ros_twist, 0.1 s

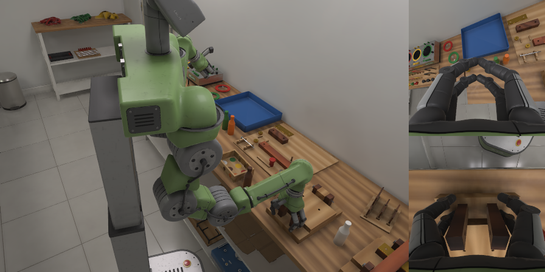R 470 -147 47, 1 0 -100, -30 96 0, 75, tips 18 -45 147, 18 46 147, -18 48 147, -18 -47 147. L 352 550 359, 61 35 -71, 13 -93 -35, 0, tips 18 9 145, 18 -4 146, -18 -7 146, -18 6 146. Base. Camera -64 -740 961, 24 77 -59, 96 -27 4

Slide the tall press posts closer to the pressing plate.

right_twist: {linear: {x: 0.000, y: 0.000, z: 0.000}, angular: {x: 0.00, y: 0.00, z: 0.00}}
right_gripper: {position: 0.071}
right_thumb: {thumb_x: 0.000, thumb_y: -0.035, thumb_z: 0.000}
right_index: {index_x: 0.000, index_y: -0.015, index_z: 0.000}
right_middle: {middle_x: 0.000, middle_y: 0.000, middle_z: 0.000}
right_ring: {ring_x: 0.000, ring_y: -0.016, ring_z: -0.001}
left_twist: {linear: {x: 0.000, y: 0.000, z: 0.000}, angular: {x: 0.00, y: 0.00, z: 0.00}}
left_gripper: {position: 0.000}
left_thumb: {thumb_x: 0.000, thumb_y: 0.000, thumb_z: 0.000}
left_index: {index_x: 0.000, index_y: 0.000, index_z: 0.000}
left_middle: {middle_x: 0.000, middle_y: 0.000, middle_z: 0.000}
left_ring: {ring_x: 0.000, ring_y: 0.000, ring_z: 0.000}
cmd_vel: {linear: {x: 0.000, y: 0.000}, angular: {z: 0.00}}
